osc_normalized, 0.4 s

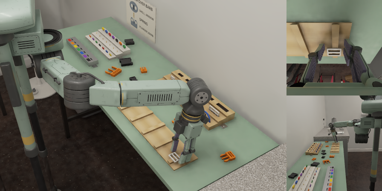R 623 -421 30, -20 -6 -98, 30 -96 0, 50. Base. Camera 288 -1194 901, 20 77 -60, 97 -25 0

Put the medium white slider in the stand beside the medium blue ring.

[-0.003, 0.000, -0.001, 0.000, 0.000, 0.000, 0.50, 0.000, 0.000, 0.000]
